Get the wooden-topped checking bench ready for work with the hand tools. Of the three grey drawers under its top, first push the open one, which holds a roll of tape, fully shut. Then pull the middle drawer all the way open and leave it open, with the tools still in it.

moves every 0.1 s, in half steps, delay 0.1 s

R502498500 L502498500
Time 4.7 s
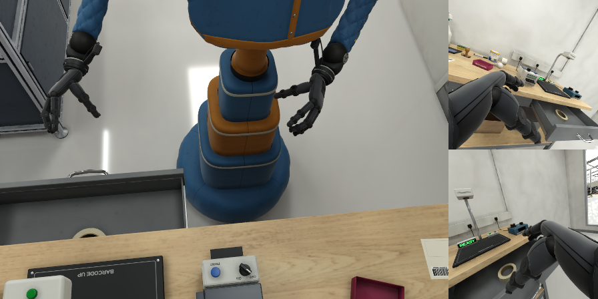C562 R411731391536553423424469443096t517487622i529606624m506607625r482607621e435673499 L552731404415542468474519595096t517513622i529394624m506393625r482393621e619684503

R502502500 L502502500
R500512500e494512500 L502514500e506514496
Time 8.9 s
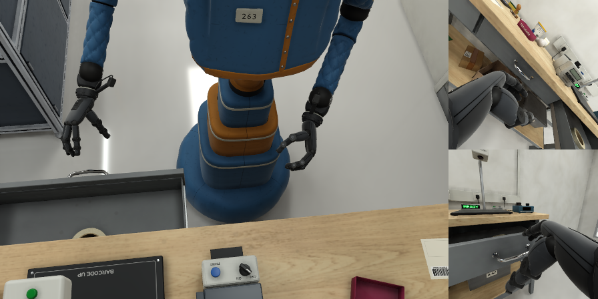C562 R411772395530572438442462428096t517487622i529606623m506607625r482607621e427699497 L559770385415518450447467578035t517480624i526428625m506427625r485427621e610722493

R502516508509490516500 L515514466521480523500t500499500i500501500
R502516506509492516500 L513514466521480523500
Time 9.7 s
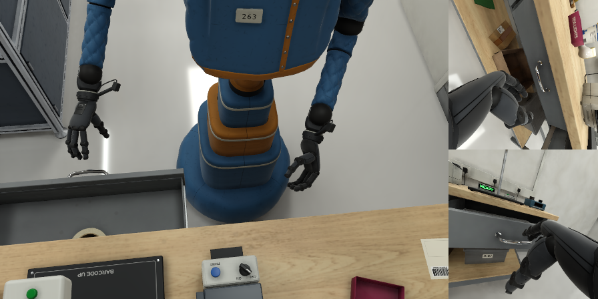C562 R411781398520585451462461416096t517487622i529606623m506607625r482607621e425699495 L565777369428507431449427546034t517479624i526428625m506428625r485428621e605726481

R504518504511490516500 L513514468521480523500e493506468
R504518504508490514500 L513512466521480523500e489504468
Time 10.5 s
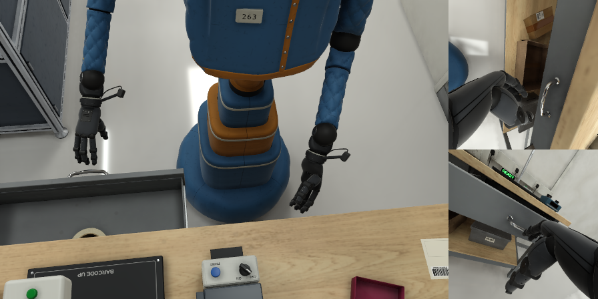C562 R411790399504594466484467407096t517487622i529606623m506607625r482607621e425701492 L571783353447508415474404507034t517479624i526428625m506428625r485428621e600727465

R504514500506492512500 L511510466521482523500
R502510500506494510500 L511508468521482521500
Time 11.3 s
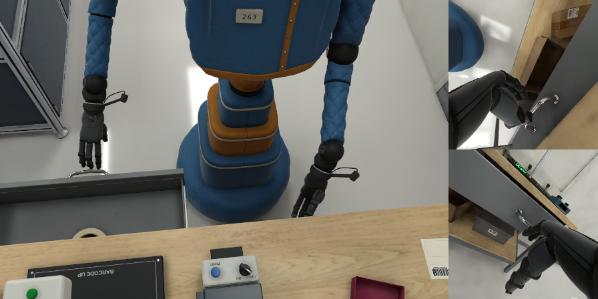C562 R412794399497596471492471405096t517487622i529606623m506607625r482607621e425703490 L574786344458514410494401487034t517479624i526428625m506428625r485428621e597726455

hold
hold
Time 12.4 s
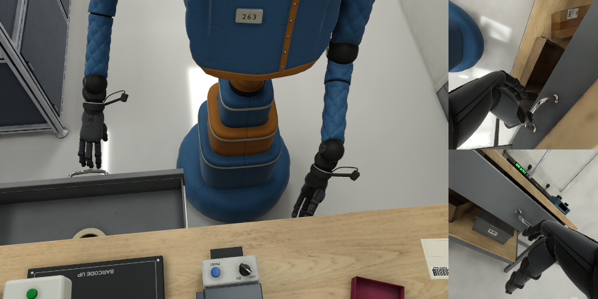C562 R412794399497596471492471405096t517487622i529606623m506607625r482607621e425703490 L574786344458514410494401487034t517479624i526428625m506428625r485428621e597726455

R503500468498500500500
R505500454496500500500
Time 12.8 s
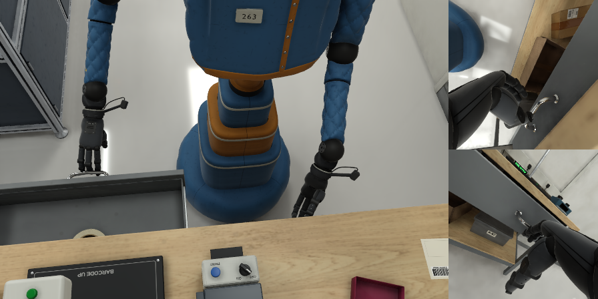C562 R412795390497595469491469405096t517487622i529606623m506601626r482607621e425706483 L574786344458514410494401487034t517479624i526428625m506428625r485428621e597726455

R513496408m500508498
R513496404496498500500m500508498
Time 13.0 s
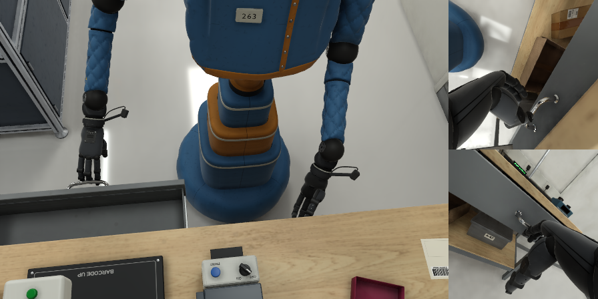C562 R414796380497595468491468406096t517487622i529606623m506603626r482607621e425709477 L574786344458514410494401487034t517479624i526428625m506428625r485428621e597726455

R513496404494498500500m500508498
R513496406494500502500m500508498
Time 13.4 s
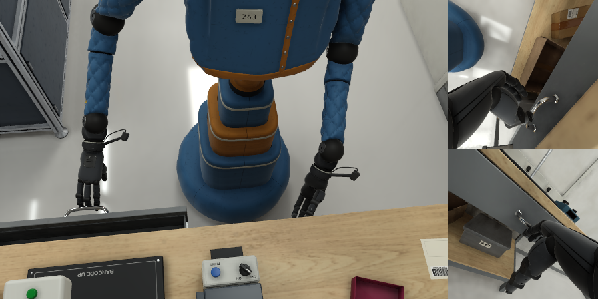C562 R416796360497594465491465407096t517487622i529606623m506605625r482607621e427714460 L574786344458514410494401487034t517479624i526428625m506428625r485428621e597726455

R511494406494498500500m500508498
R511494412494500500500
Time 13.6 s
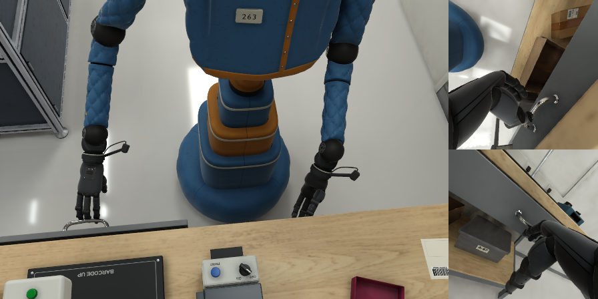C562 R417797350497593463492463407096t517487622i529606623m506606625r482607621e428715451 L574786344458514410494401487034t517479624i526428625m506428625r485428621e597726455

R512492422494500500500 L502498502
R510492436
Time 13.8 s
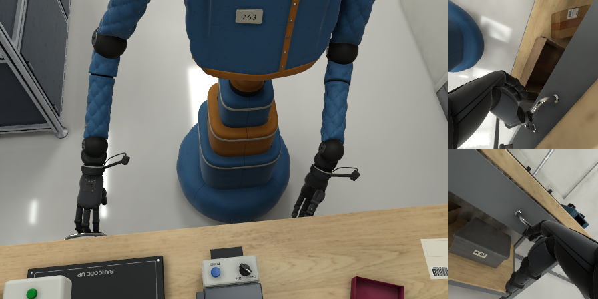C562 R418797341497592462492462408096t517487622i529606623m506607625r482607621e430716442 L574786344458514410494401487034t517479624i526428625m506428625r485428621e597726455

R508492450496500502500
R507492464496500502500m500507498
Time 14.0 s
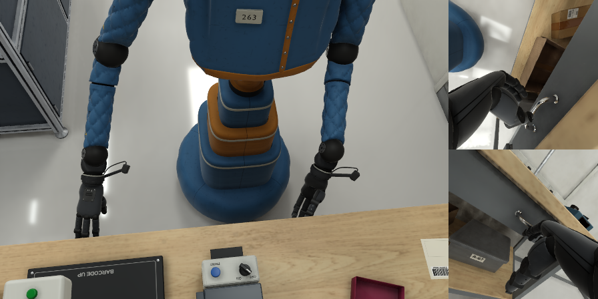C562 R419797335497592461492461408096t517487622i529606623m506607625r482607621e432716436 L574786344458514410494401487034t517479624i526428625m506428625r485428621e597726455

R505492476
Rm500503499
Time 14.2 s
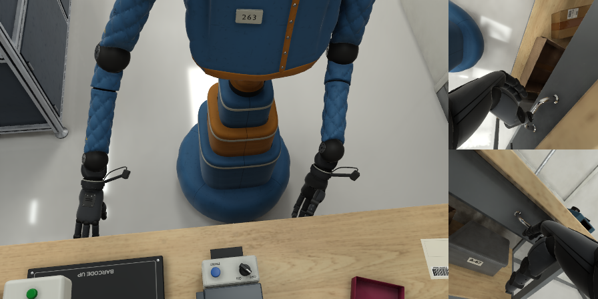C562 R419796333496592460492460409096t517487622i529606623m506610624r482607621e433715433 L574786344458514410494401487034t517479624i526428625m506428625r485428621e597726455

Rm500502499
R502496498m500502499
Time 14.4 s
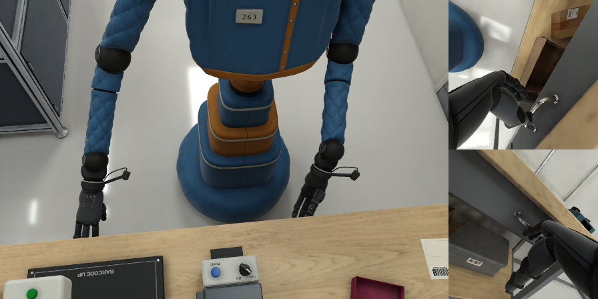C562 R419796333496591460492460409096t517487622i529606623m506609624r482607621e434715433 L574786344458514410494401487034t517479624i526428625m506428625r485428621e597726455

Rm500502499
hold
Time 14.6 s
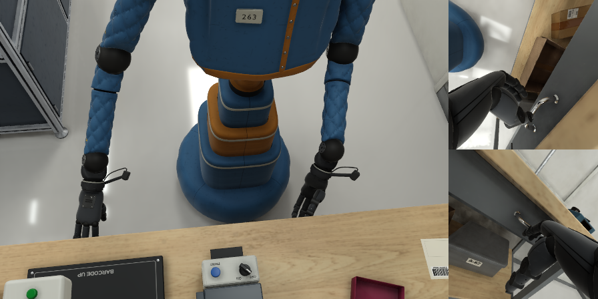C562 R419796332496591459492459409096t517487622i529606623m506608624r482607621e434715433 L574786344458514410494401487034t517479624i526428625m506428625r485428621e597726455

R502496508m500503499 L502498494
R501494528502500500500m500503499 L503500480
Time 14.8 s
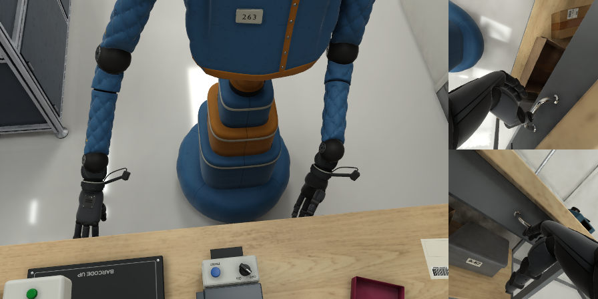C562 R419796333497591459492459409096t517487622i529606623m506608624r482607621e434716433 L574786343458514410494401487034t517479624i526428625m506428625r485428621e597726455

R496492550504500500500 L505500466t500495500i500504500m500505500r500505500
R492490564506500500500m500498501 L507498456
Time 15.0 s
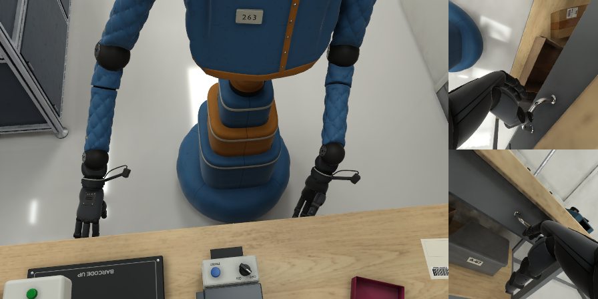C562 R419796337496592461492461408096t517487622i529606623m506610623r482607621e431716439 L575787339458514410494401487032t517478624i526429625m506429625r485429621e597725450

R494482568506498500500m500497501 L507498456t500495500i500504500m500505500r500505500
R494472566506498500500 L505498462t500495500i500504500m500505500r500505500
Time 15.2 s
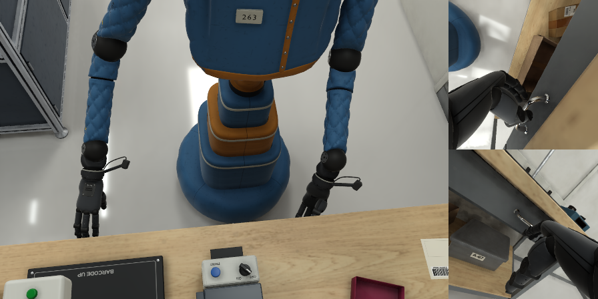C562 R418794345497593463492463408096t517487622i529606623m506608624r482607621e428715448 L575787334458514410494401487025t517474624i525432625m506433625r486433621e597723444

R494468560 L505498474t500496500i500504500m500505500r500505500e509486464
R495468546504500498500 L504496488t500496500i500504500m500505500r500505500e509492480
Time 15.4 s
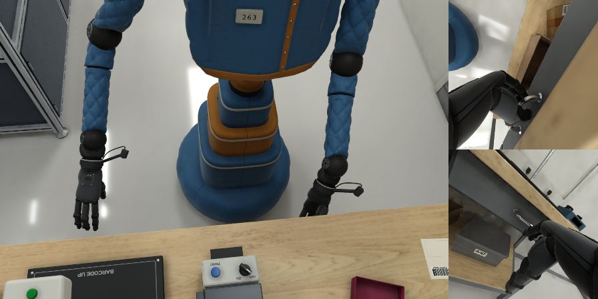C562 R417791351497593464493464407096t517487622i529606623m506607624r482607621e424713455 L575787331458514410494401487019t517471624i525434625m506436625r486436621e598722440

R499474532 Lt500495500i500505500m500505500r500505500e504498494
R501484516 Lt500495500i500505500m500505500r500505500
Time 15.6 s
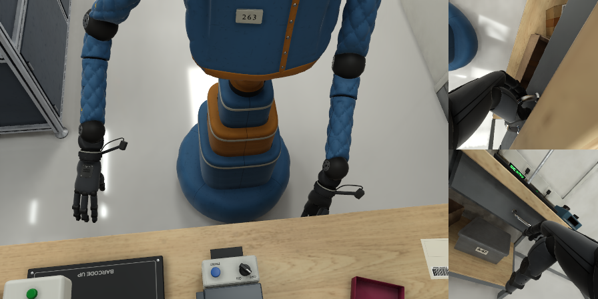C562 R417788355498594466492466406096t517487622i529606623m506607624r482607621e422711459 L576787330458514410494401487014t517469624i525437625m506439625r486439621e598722440

Lt500495500i500505500m500505500r500506500
L502498502t500495500i500505500m500506500r500506500
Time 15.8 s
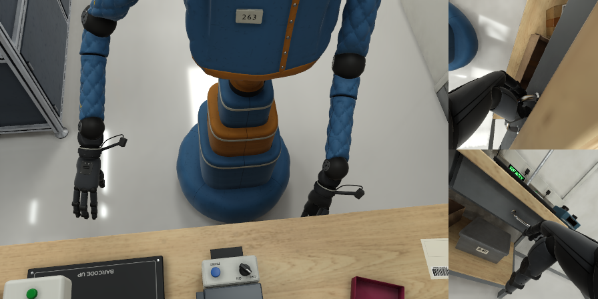C562 R417788356498594466492466406096t517487622i529606623m506607624r482607621e421710460 L576787330458514410494401487008t517466624i525440625m506442625r486442621e598722440

Lt500495500i500505500m500506500r501506500
R500496502 Lt500495500i500505500r500501500
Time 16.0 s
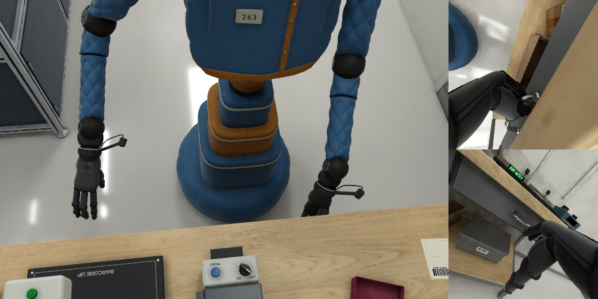C562 R417788355498594466492466406096t517487622i529606623m506607624r482607621e421710460 L576787330458514410494401487002t517463624i524443625m506446625r487445622e598722440

Lt500495500i500505500r500500499
Lt500493498i500504499m500503499r500503499
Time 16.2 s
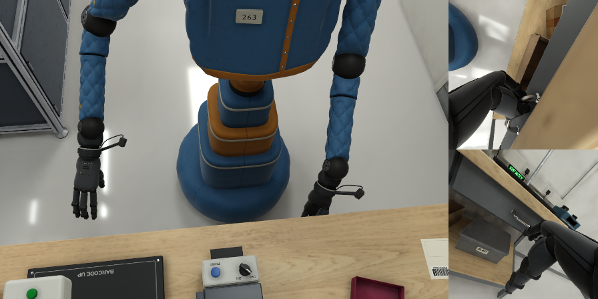C562 R417788356498594466492466406096t517487622i529606623m506607624r482607621e421710460 L576787330458514410494401487000t517460624i524446625m506448625r487444622e598722440

Lt502481492i499510495m500506497r500504498
Lt504472486i499515492m500509495r500505498
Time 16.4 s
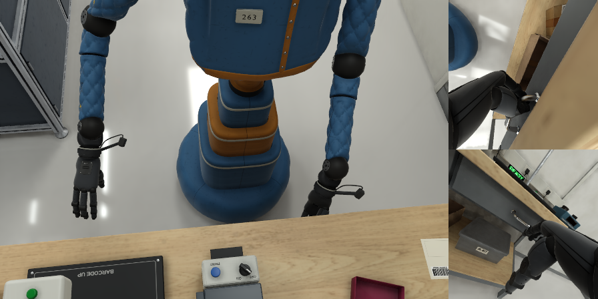C562 R417788356498594466492466406096t517487622i529606623m506607624r482607621e421710460 L576787330458514410494401487000t517458623i524448624m506450624r487445622e598722440

Lt505470484i499516492m500509495r500506497
L500500508500500502500t506467480i498519490m500510494
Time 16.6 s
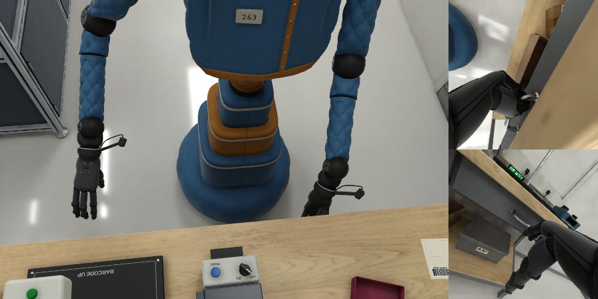C562 R417788356498594466492466406096t517487622i529606623m506607624r482607621e421710460 L576787330458514410494401487000t516456622i524448624m506451624r487445621e598722439

L499500520t506466480
L497500536
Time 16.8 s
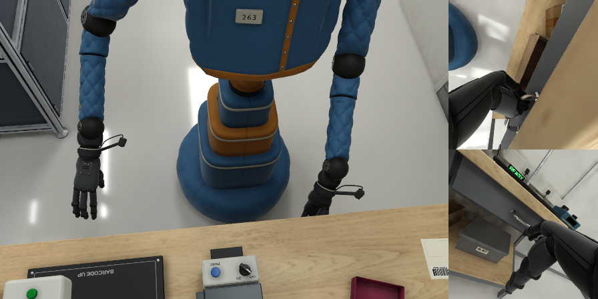C562 R417788355498594466492466406096t517487622i529606623m506607624r482607621e421710460 L576786331459514410494401488000t516455622i524448624m506451623r487444622e598722441

L496502556
L492504576i498520490
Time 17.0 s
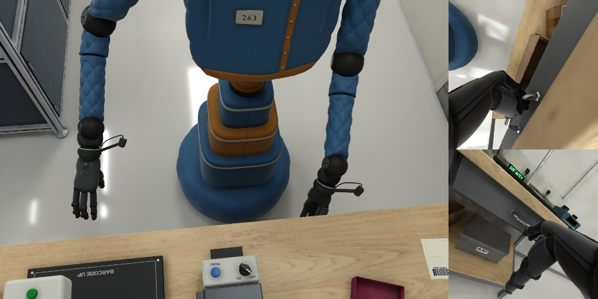C562 R417788355498594466492466406096t517487622i529606623m506607624r482607621e421710460 L575786334459513410494401488000t516455622i524448624m506451624r486442622e598724445

L491504596
L489502604t507466480
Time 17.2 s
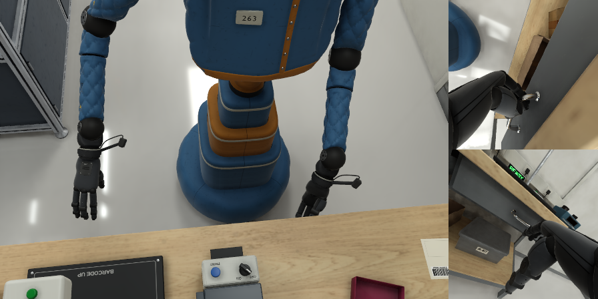C562 R417788356498594466492466406096t517487622i529606623m506607624r482607621e421710460 L574786343459514410494401488000t516455622i524449624m506451623r487443622e597726455

L489502606m500510495
L489502606e503502602
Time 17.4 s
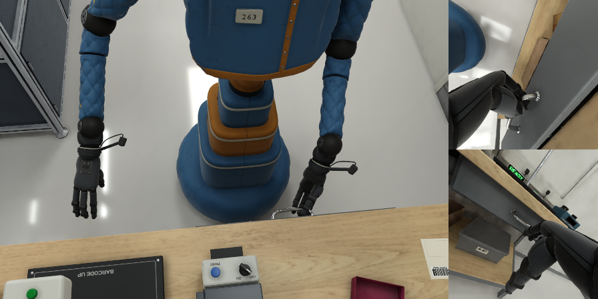C562 R417788356498594466492466406096t517487622i529606623m506607624r482607621e421710460 L573786354459514410494401487000t516455622i524448624m506451624r487443622e596727465

L489502608e505496600
L490502612e501490600
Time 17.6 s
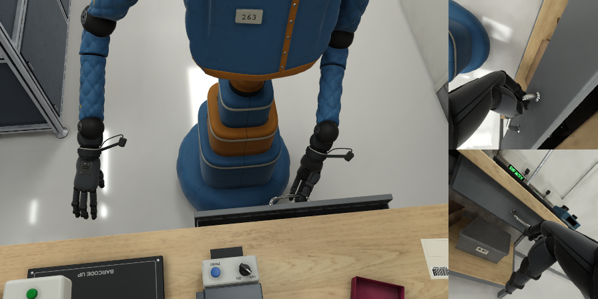C562 R417788355498594466492466406096t517487622i529606623m506607624r482607621e421710460 L571786364459514410494401487000t516455622i524449624m506451624r487443622e596727476

L490502612m500510494e501484598
L488502612e501478594
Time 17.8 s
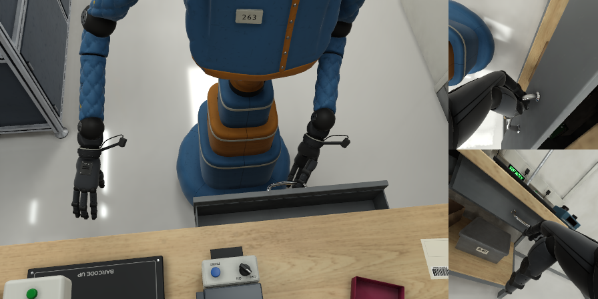C562 R417788355498594466492466406096t517487622i529606623m506607624r482607621e421710460 L570786375459514410494401487000t516456622i524449624m506451624r487443622e595725486

L488502610e503474590
L490502612
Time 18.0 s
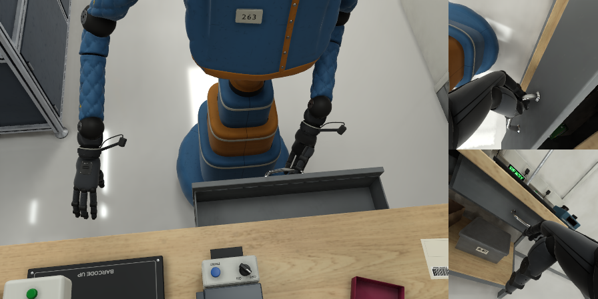C562 R417788356498594466492466406096t517487622i529606623m506607624r482607621e421710460 L569786386459514410494401487000t516456622i524449624m506451624r487443622e595723496

L490502612t507466479
L488502612
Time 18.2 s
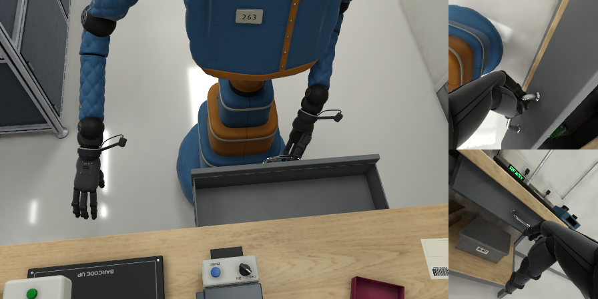C562 R417788355498594466492466406096t517487622i529606623m506607624r482607621e421710460 L567786397459514410494401487000t516456622i524449624m506451624r487443622e594719505

L488502610
L488502610
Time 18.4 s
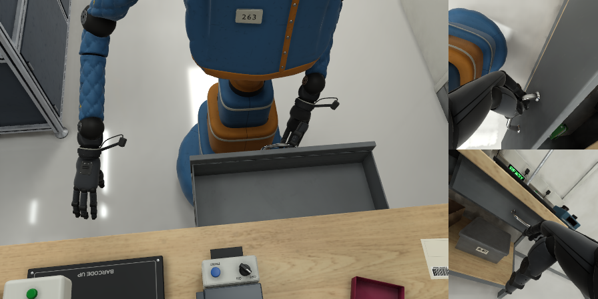C562 R417788356498594466492466406096t517487622i529606623m506607624r482607621e421710460 L566786408459514410494401487000t516455622i524449624m506451624r487443622e594714513

L489502608
L489502602i498520489
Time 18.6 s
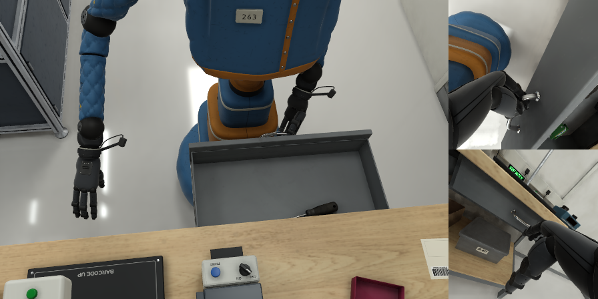C562 R417788356498594466492466406096t517487622i529606623m506607624r482607621e421710460 L565786419459514410494401488000t516455622i524449624m506451624r487443622e594710520

L491502588
L492502570
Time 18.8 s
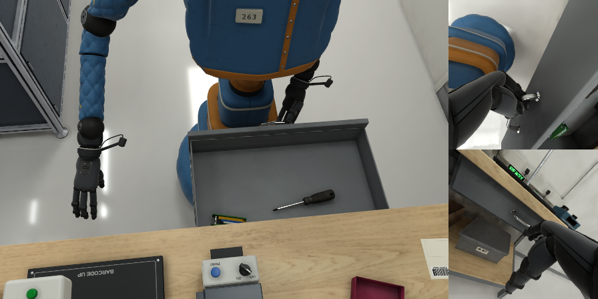C562 R417788356498594466492466406096t517487622i529606623m506607624r482607621e421710460 L564786428459514410494401487000t516455622i524449624m506451624r487443622e595705524

L496502552
L497502536r501507497
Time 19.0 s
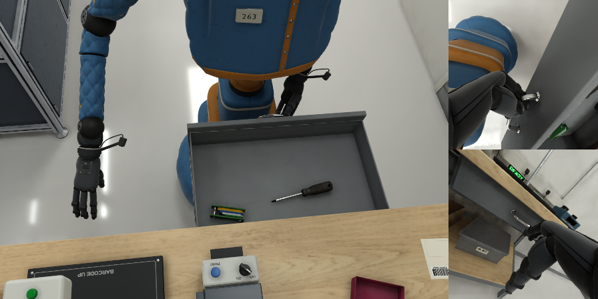C562 R417788356498594466492466406096t517487622i529606623m506607624r482607621e421710460 L563786433459514410494401488000t516455622i524449624m506451624r487443622e595703527

L499502522
hold
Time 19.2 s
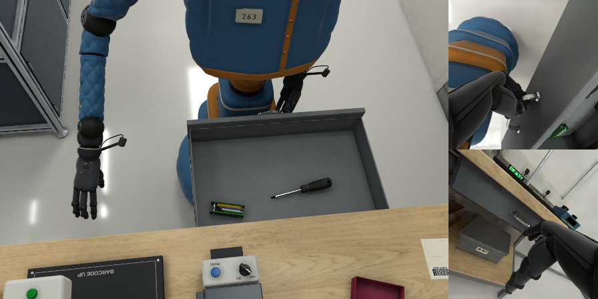C562 R417788356498594466492466406096t517487622i529606623m506607624r482607621e421710460 L563786434459514410494401488000t516455622i524449624m506451624r487443622e596702527

hold
Lt506470483i499517491m500509495r500506498
L500502514t502487495i499507497m500504498r500503499
Lt500501500i500499500m500499500r500499500
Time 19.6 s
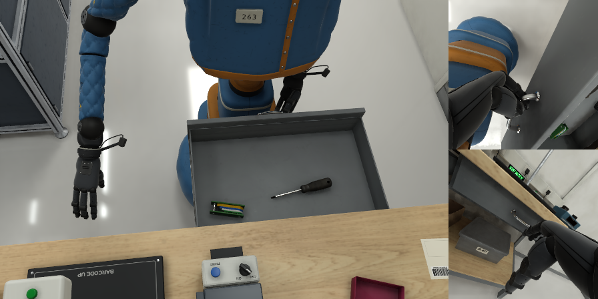C562 R417788356498594466492466406096t517487622i529606623m506607624r482607621e421710460 L563786434459514410494401488000t516456622i524448624m506451624r487442622e596702527

Lt500501500i500499500
Lt500501500i500499500m500498500r500498500
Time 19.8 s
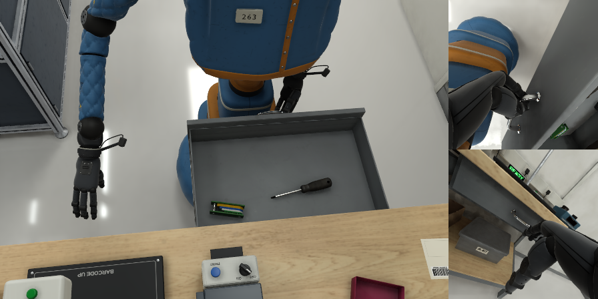C562 R417788356498594466492466406096t517487622i529606623m506607624r482607621e421710460 L563786434459514410494401488000t516458623i524447624m506450624r486441622e596702527

Lt499501499i500498499m500498499r500498500
Lt499503499i500496500m500495499r500496500
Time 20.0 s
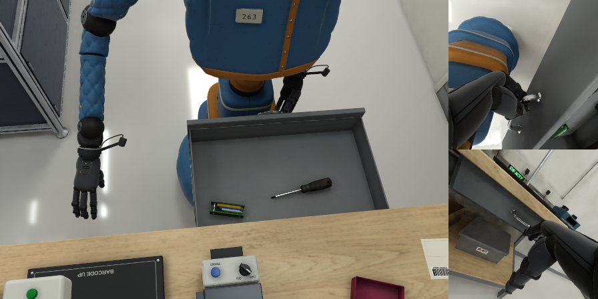C562 R417788356498594466492466406096t517487622i529606623m506607624r482607621e421710460 L563786435459514410494401488000t516460623i524446624m506448624r486440622e596702528

L502500508t500511500i501489501m500488500r499492499
L511502516t501519500i501484501m500482500r499492499
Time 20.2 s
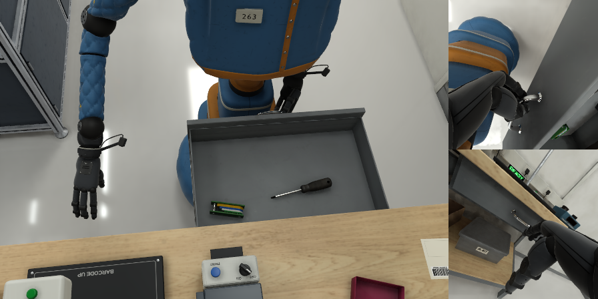C562 R417788356498594466492466406096t517487622i529606623m506607624r482607621e421710460 L563787435458514410494401487005t516463622i525442624m506443624r486437622e597702528

L521502525t501524500i502482501m500479500r499487499
L533504535t501520500i502481500m500482500r499485500
